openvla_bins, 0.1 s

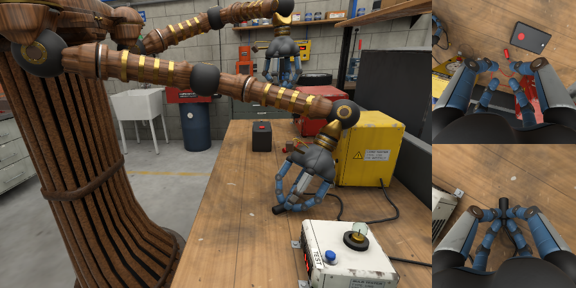R 212 168 659, -46 88 16, 33 0 95, 20, tips 0 -20 179, 20 0 179, 1 20 179, -20 -1 179. L 264 -237 920, 7 95 31, -81 -13 58, 40, tips 0 30 178, 30 0 179, 0 -30 179, -30 0 179. Camera 442, -6 -92 -38

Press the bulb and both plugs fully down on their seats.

128 128 128 128 128 128 6 128 128 128 128 128 128 128 128 128 128 128 128 128 128 128 128 128 128 53 128 128 128 128 128 128 128 128 128 128 128 128
